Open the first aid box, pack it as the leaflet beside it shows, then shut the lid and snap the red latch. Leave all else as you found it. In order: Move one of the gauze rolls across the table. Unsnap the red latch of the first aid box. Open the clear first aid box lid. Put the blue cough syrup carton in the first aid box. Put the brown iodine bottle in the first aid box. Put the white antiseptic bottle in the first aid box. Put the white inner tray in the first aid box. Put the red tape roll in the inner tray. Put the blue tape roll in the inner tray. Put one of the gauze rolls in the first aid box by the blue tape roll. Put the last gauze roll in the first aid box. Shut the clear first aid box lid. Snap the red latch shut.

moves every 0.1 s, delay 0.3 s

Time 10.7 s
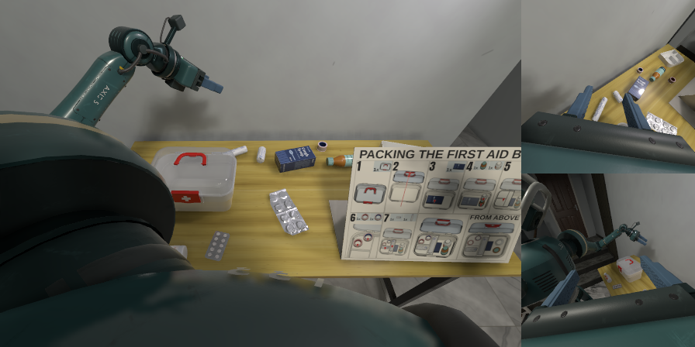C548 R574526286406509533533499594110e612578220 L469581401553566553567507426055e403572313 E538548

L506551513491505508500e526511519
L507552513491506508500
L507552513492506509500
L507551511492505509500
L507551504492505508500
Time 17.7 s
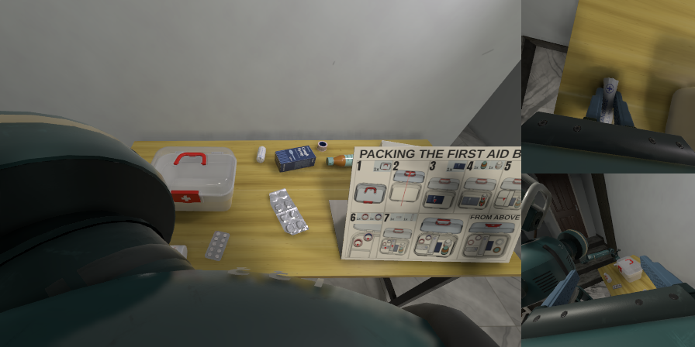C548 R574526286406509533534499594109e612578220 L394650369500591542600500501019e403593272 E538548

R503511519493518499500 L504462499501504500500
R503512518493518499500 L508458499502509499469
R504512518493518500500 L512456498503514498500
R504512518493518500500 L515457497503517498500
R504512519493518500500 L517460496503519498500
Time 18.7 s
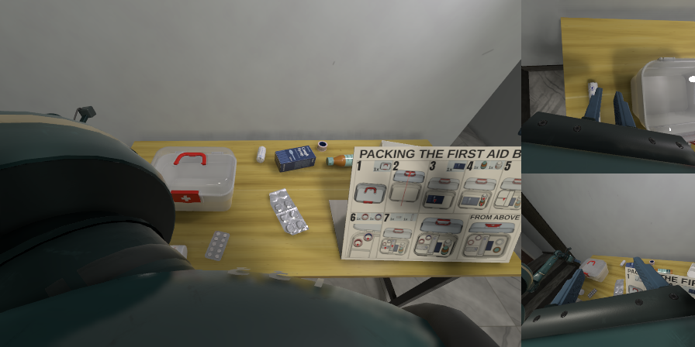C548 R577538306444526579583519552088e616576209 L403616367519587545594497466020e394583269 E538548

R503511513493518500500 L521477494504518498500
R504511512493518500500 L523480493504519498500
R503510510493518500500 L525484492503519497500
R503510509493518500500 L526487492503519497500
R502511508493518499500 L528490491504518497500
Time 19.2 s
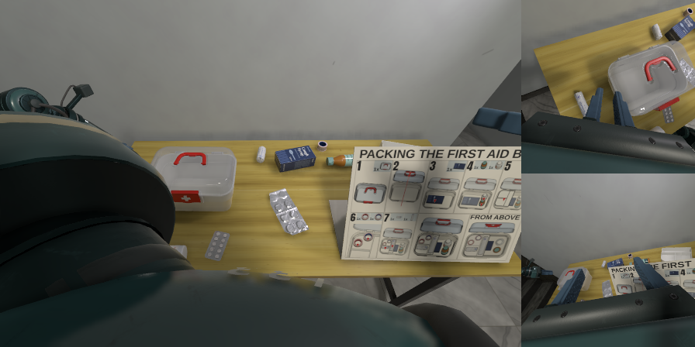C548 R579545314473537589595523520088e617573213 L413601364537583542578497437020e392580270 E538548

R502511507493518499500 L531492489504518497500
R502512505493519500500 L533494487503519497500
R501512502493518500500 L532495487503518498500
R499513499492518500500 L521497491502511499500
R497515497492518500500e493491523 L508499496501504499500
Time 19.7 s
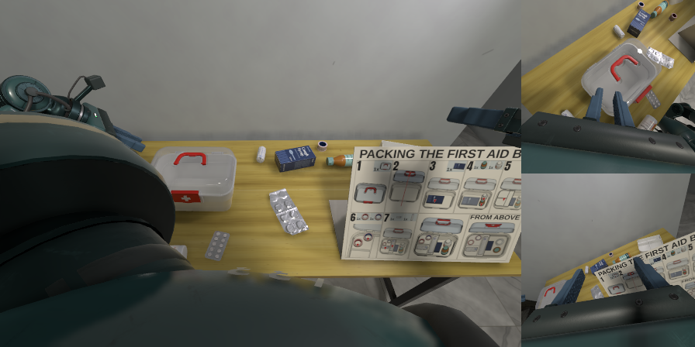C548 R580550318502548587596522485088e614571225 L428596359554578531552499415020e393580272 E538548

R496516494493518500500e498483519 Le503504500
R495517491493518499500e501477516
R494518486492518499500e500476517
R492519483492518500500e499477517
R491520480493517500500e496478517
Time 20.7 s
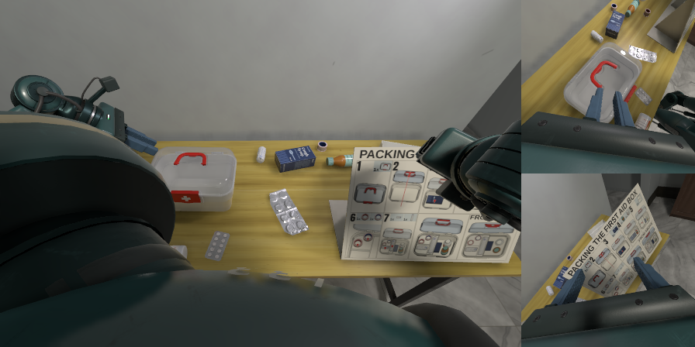C548 R575568307551567554566509425088e611547245 L435595356559577526540500408020e394582273 E538548

R494511483495511500500e489475510
R498504493498504501500
R500500499
hold
hold
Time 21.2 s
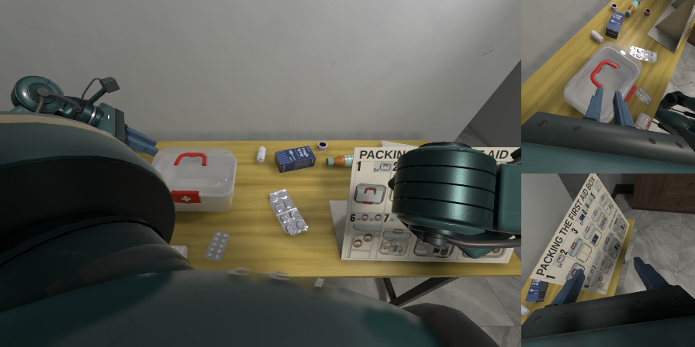C548 R571576295563571531544500410088e606529251 L435595356559577526540500408020e394582273 E538548

L501500501 B500500501
L504500502500501500500 B500500504
L507500503 B500500507
L509500503500502500500 B500501510
L512500504500503500500 B501501512
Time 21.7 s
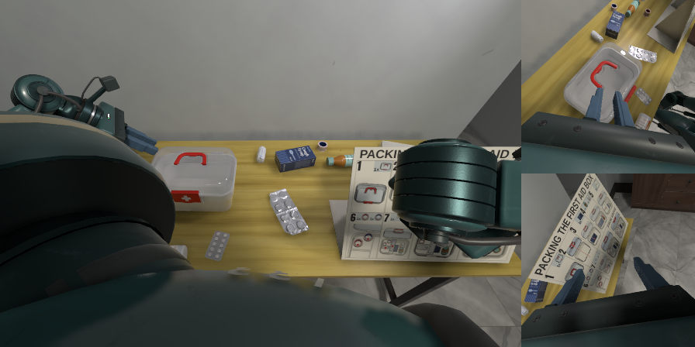C548 R571576295562572531544500410088e606529251 L436595356559577525540500408020e394581274 E538548

L514500505500503500500 B501501514
L516500506500503500500 B501501517
L518500505500504500500 B500501519
L519500506500504500500 B500501521
L521500506500504500500 B500501522
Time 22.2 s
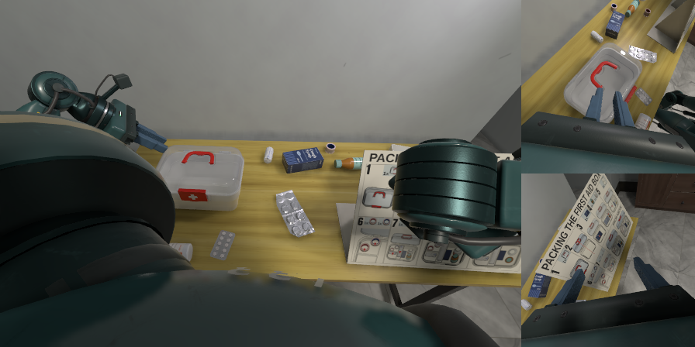C548 R571576295562572531544500410088e606529251 L443595358560577523535500406020e393581278 E538548

L522500506500505500500 B501501523
L523500506500505500500 B501501523
L523500506500505499500 B501502524
L524500505500505499500 B501502524
L523500504500504500500 B501502524
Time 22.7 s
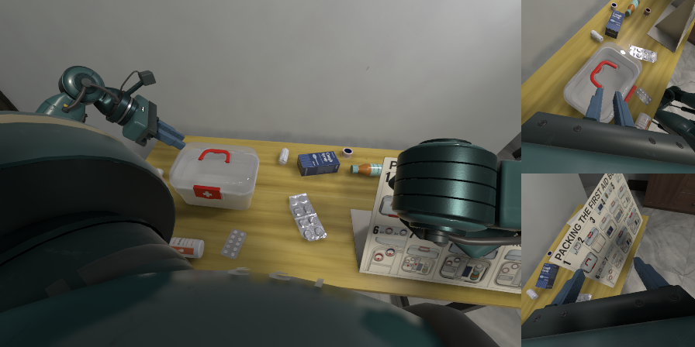C548 R571576295562572531544500410088e606529251 L454595362561577517527500404020e394578287 E538548

L522500504500504500500 B500501523
L522499503500504500500 B500501522
L520499503500504500500 B500501520
L519500503500504500500 B501501519
L517500502500504500500 B501501517
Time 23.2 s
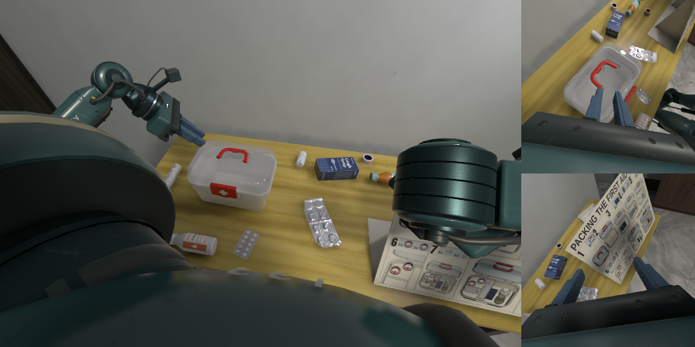C548 R571576295562572531544500410088e606529250 L467595364563577512519500402020e395575296 E538548

L514500501 B501501515
L512500501500502499500 B500501513
L510500501500502499500 B500501510
L507500501500502500500 B500500507
L504500500 B500500504
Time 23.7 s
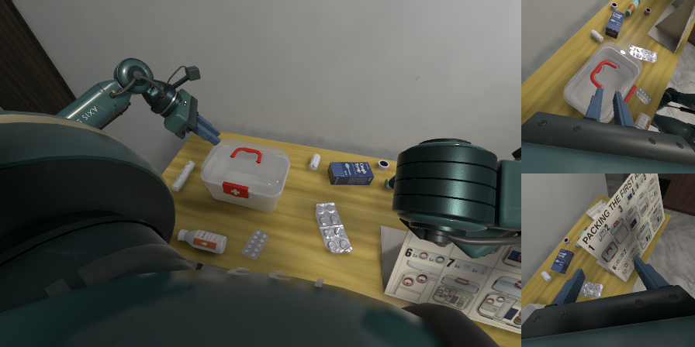C548 R571576295562572531544500410088e606529251 L475595365564577508513499401020e396571302 E538548

hold
hold
hold
hold
E498501
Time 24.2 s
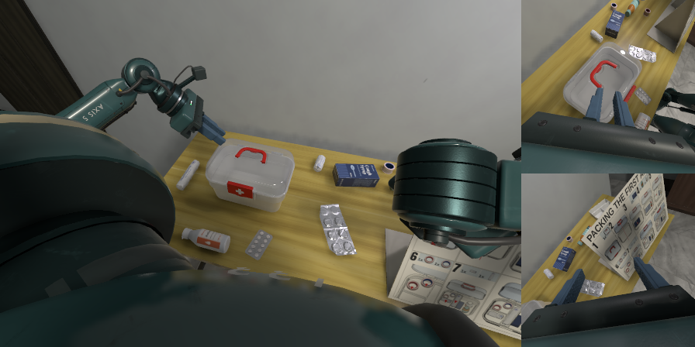C548 R571576295562572531544500410088e606529251 L476595365564577507512500401020e396570304 E538548

E489504
E478507
E475508
hold
hold
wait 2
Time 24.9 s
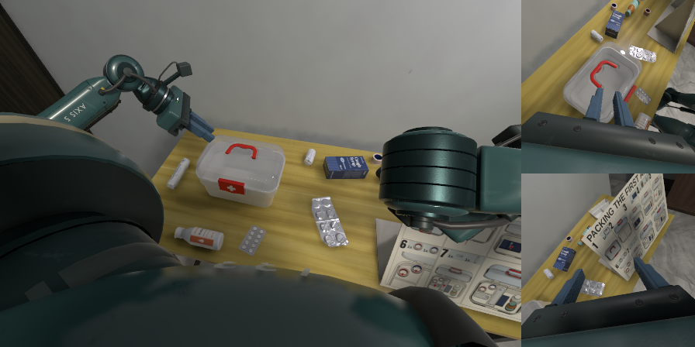C550 R565575301559572536552500414088e604528260 L465594363563577513521500402020e390570295 E533550

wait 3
B500500503
B500501511
B501501522
B501502534
B502503546
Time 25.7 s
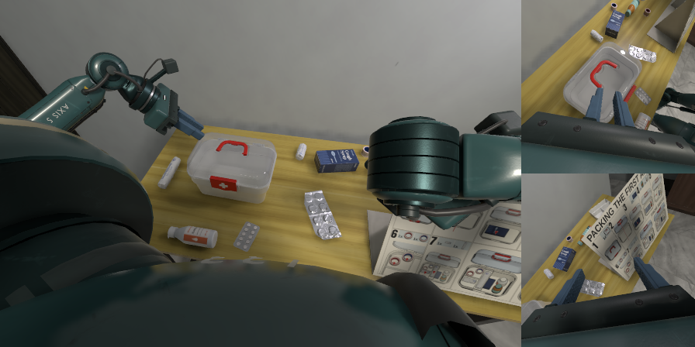C550 R564575302559572537553500415088e603528262 L463594362563577514522500402020e389570293 E532550

B502504556
B502504564
B502504571
B502504576
B502505579
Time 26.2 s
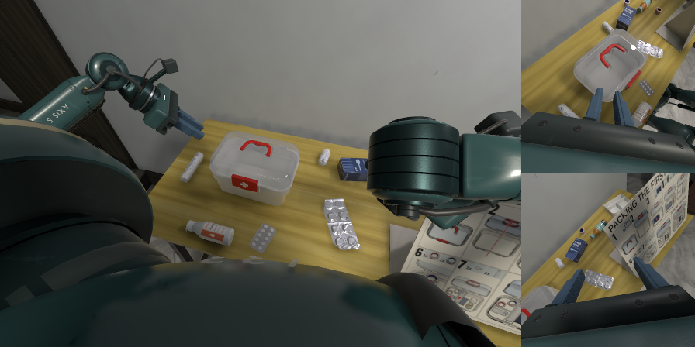C550 R564575302559572537553500415088e602528264 L463594362563577514522500402020e388570291 E532550

B502505581
B502505581
B502504578
B502504573
B502504567
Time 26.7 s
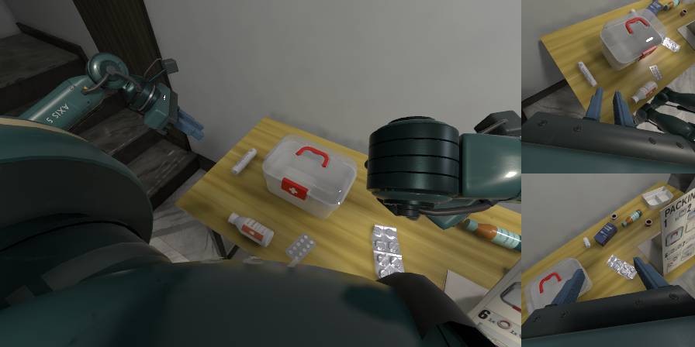C550 R564575302559572537552500415088e602528265 L463594362563577514522500402020e387570290 E532550

B502504560
B502503551
B502502540
B501502529
B500501517
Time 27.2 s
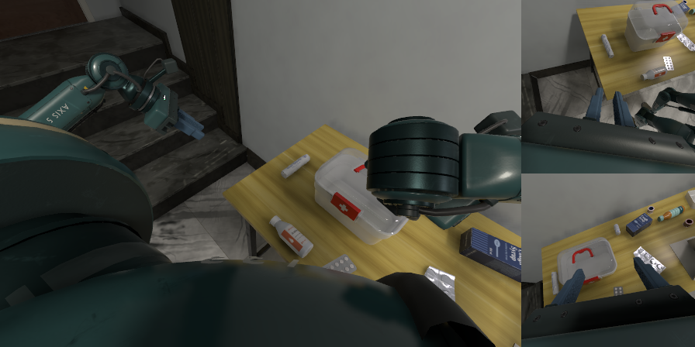C550 R564575302559572537552500415088e603528263 L463594362563577514522500402020e388570292 E532550

hold
hold
hold
hold
hold
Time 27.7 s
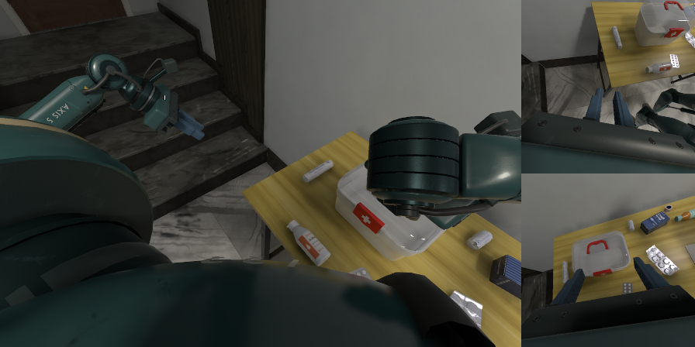C550 R564575302559572537552500415088e603528262 L463594362563577514522500402020e390570294 E532550

E495500
E476500
E444501
E409502
E381503
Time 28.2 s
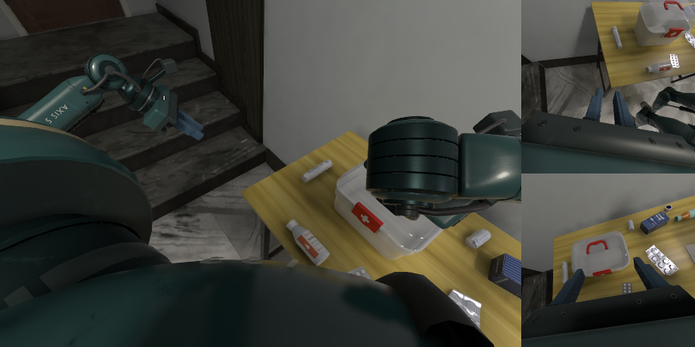C550 R563575304558572538555500416088e602528264 L460594361562577515524500403020e388570291 E531550

E367504
E368503
E384503
E415502
hold
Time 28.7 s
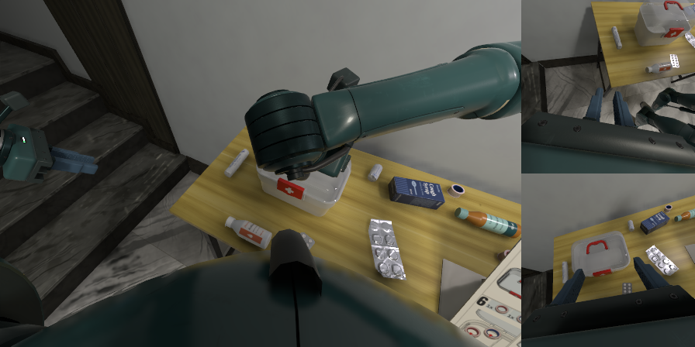C551 R513575326528572564591500459088e568528314 L396594319544577547573500432020e373570220 E498551

hold
hold
hold
hold
hold
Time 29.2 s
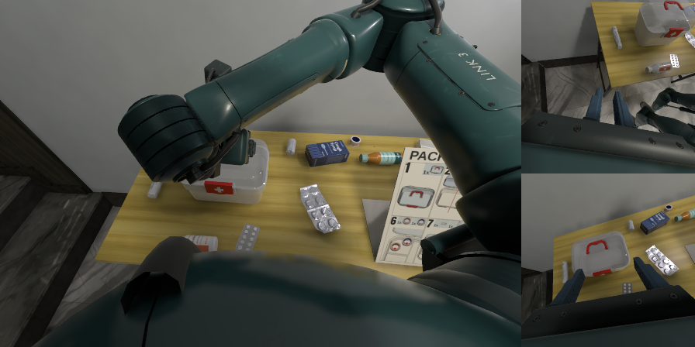C551 R485575326508572569599500488088e541528331 L375594285529577557590500456020e382569184 E481551

hold
R494519499e491495498 L516501514500504500480
R488537498500499500500e481490495 L533503528500508500500
R487543499e476488493 L538504532500510500500
R488540498500499500500e475490492 L536503529500509500500
R489537498500499500500e477498493 L533502526500508500500e484481527
R490535499e481510496 L529502524501508499500e494509529
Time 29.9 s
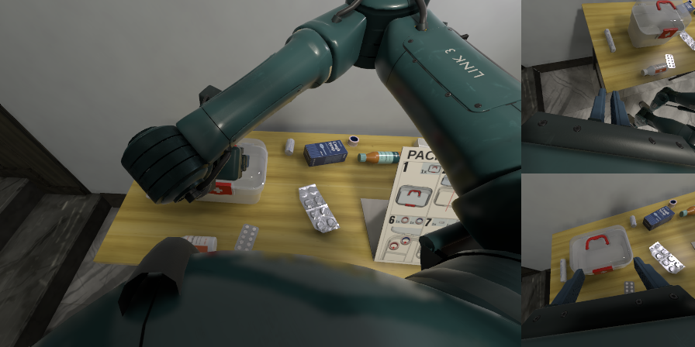C551 R481587325508572569599500488088e534525329 L385595293534577554585500448002e377563190 E481551

R490533500499499500500 L528502525501508499500e502530532
R489537500 L533503528500508500500e504532539
R489542502e488532498 L538503532500509500500e506529546
R492546505500498500500e493536498 L540503534501510500500e510528549
R496545507e496532498 L540503534501511500500
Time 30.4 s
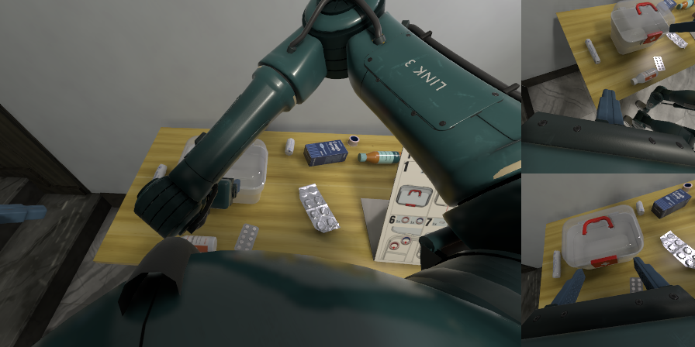C551 R475605325508572569599500489088e524530326 L401596307541577549577499436000e374567206 E481551

R499530506 L540503533500511500500
R500512503 L540503533500510500500
R500502500 L540503533501510500500
L540503533501510500500
L539503534500510500500
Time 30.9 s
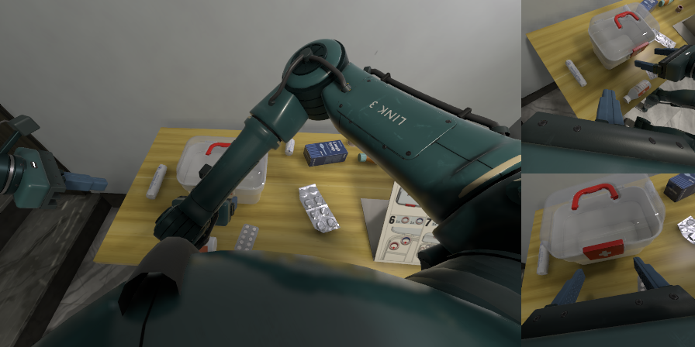C551 R473623328507572569600500491088e521543325 L423598325550577540563499422000e381579232 E481551

L539504534500510500500
L540503533500510500500
L540503533501510500500
L539504533501510500500
L537507532501510500500
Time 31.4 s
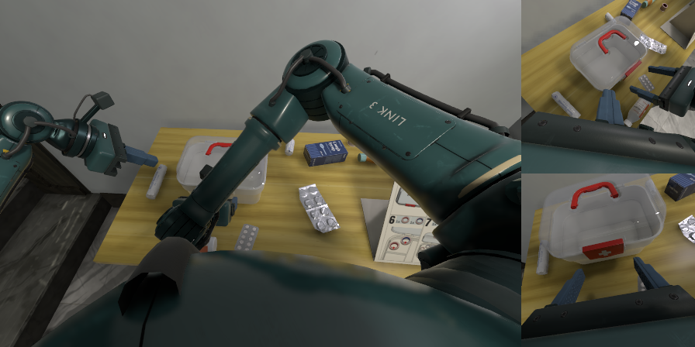C551 R473623328507572569600500491088e521543325 L444600342557577530547499412000e393581257 E481551

L526515523500507500500
L512523511e517506508
L502519503501500500500
L500509500
hold
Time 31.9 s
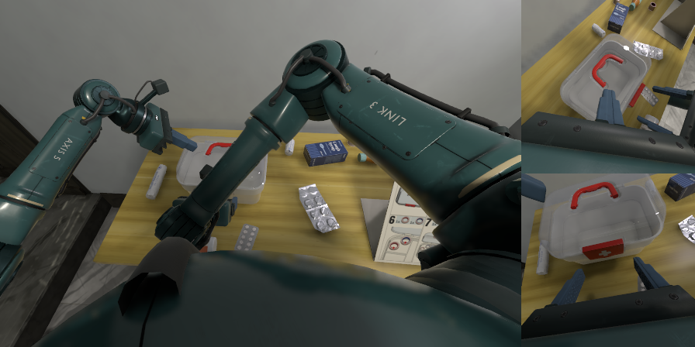C551 R473623328507572569600500491088e521543325 L459606355560577521534499406000e407579272 E481551

hold
hold
L500505501
L500510501500501500500
L501512501
L501509500
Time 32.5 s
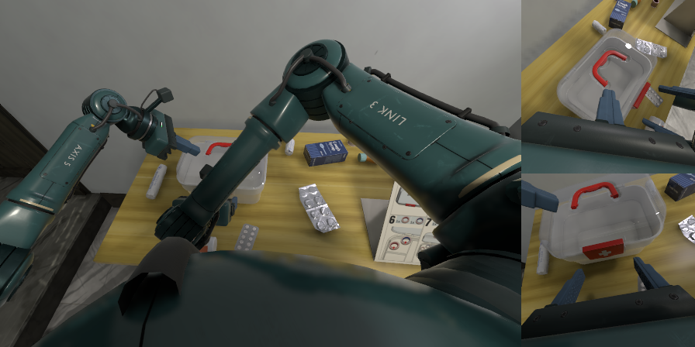C551 R473623328507572569600500491088e521543325 L459609355560577522534500406000e408580271 E481551

L500508500
L500508500
L500509500
hold
hold
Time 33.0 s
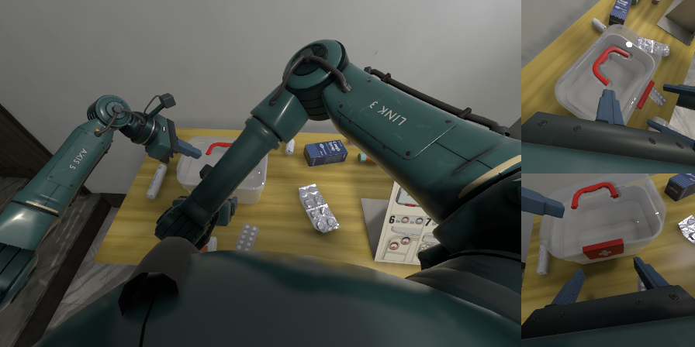C551 R473623328507572569600500491088e521543326 L459612356561576522533501406000e409581272 E481551

R500507506500500500491 L500510499
R500513512
R501513514
R501510513
R501505512
R501502510
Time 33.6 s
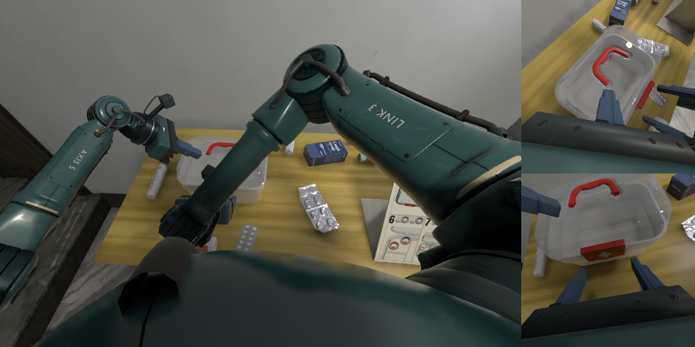C551 R473627331507572569600500491079e522545326 L459612356561576523533501406000e409581271 E481551

hold
R500500503
hold
R500501501500501500487
hold
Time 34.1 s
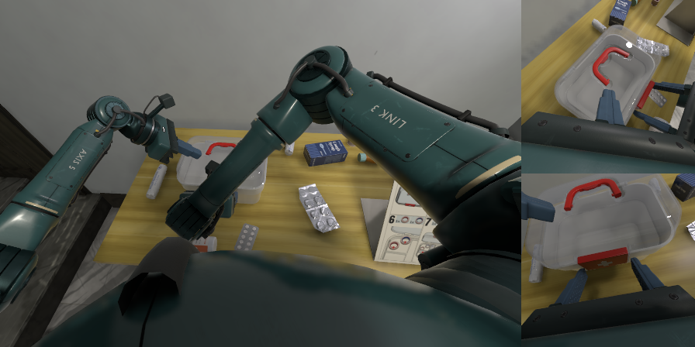C551 R474628335507572569600500491079e524545327 L459612356561576523533501406000e409581271 E481551

R500501500499500500500
hold
hold
hold
R500499497500500500490
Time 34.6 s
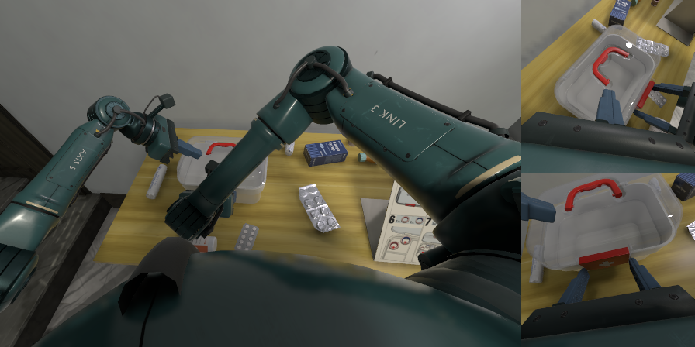C551 R474628335507572569600500490072e524545327 L459612356561576523533501406000e409581271 E481551

R500498494
R500495491
R500493490
R500492492 L499509500
R500492495
R500494497
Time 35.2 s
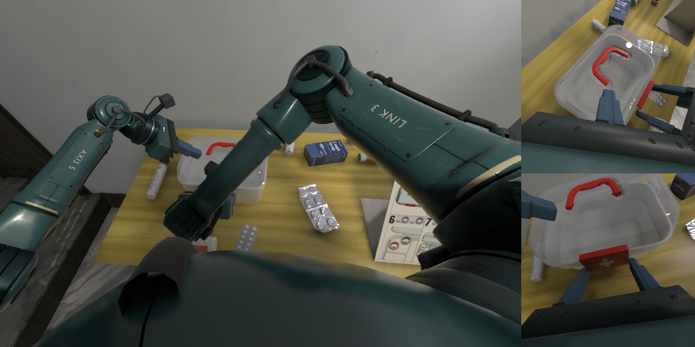C551 R474627333507572569600500490073e523545326 L460612356562576522533501406000e409581271 E481551

R499496499501500500510
R499498500501500500507
hold
hold
hold
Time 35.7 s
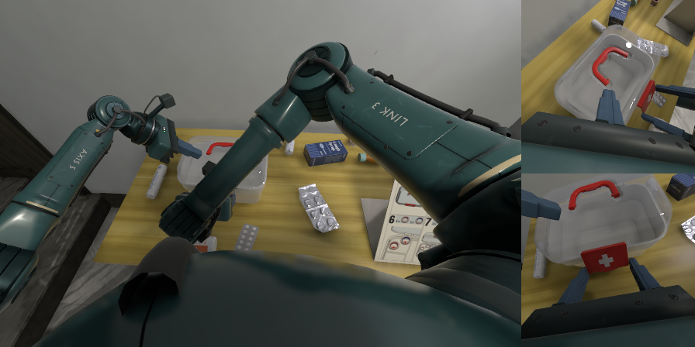C551 R473624331507572569600500490079e523544326 L460612356562576522533501406000e409581271 E481551

L499510500
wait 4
R500501502
hold
hold
hold
R501503503 L494495497
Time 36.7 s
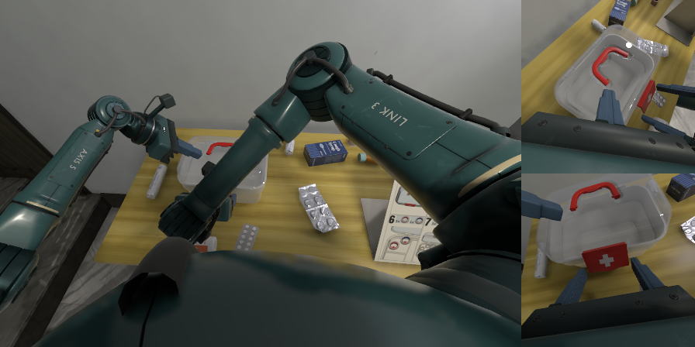C551 R473624331507572569600500490079e523544326 L460612356562576522533501406000e409581272 E481551

R502506504 L487483495
L477479493500500500500
R500501500500500500497 L469488491
L464498490
L463503490
R500500500500500500497 L463504489
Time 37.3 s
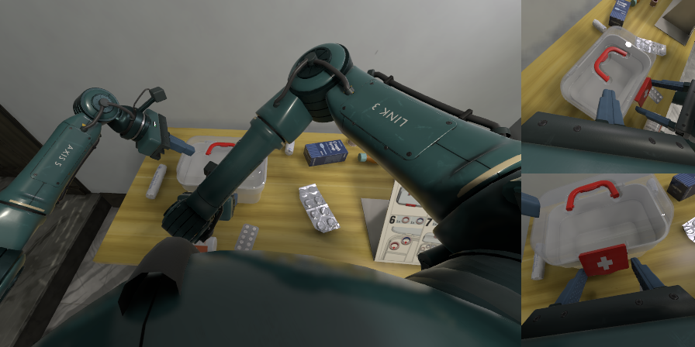C551 R474626332507572569600500490079e523545326 L453606353561576522533500406000e403579269 E481551

R500498500 L466504490
R501485503499500500497e503487502 L478503494
R501470507e509476505
R502459512498500500500e515469506 Le499499500
R502458517498500500496 Le502503501
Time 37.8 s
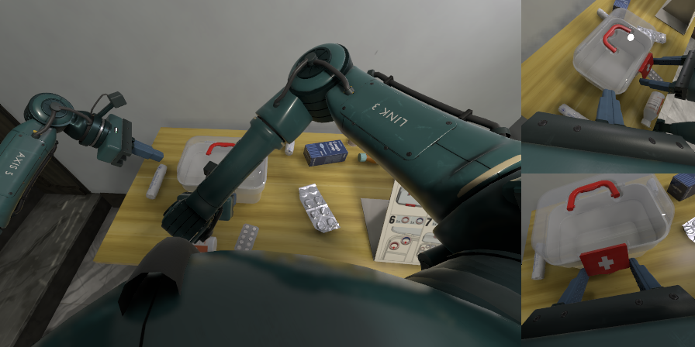C551 R474624332507572569600500490073e524543327 L434608348561576522533500406000e396578262 E481551

R502458523498500500509 L500500500
R503460527498500500500
R503463531498501500500
R503466534498501500500
R503469537
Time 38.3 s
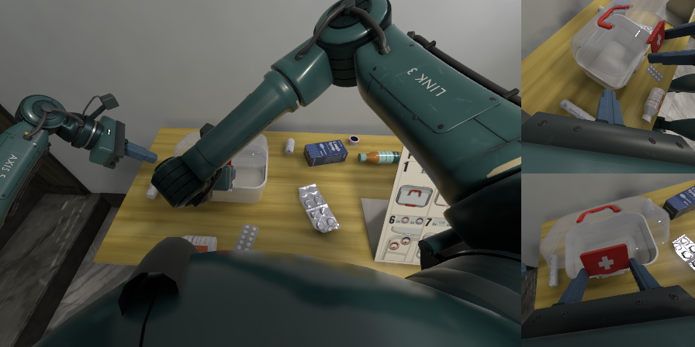C551 R475604340506575566600500491073e534528329 L434608348561576522533500406000e396578262 E481551

R504471540499500501500
R504476542498500501500
R504480544
R504486546499500501500e508497500
R504490547499500501500e504499500 L502501499
